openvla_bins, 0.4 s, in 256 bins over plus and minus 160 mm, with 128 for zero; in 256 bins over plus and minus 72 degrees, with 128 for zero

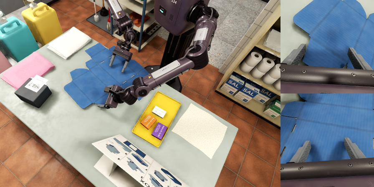R -147 -165 1114, -40 89 21, -88 -44 18, 80. L -204 19 978, -72 3 69, 31 -88 35, 101. Base. Camera 1749, 9 -52 -85

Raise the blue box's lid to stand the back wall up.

128 128 128 128 128 128 185 129 122 110 155 137 125 232 128 128 128
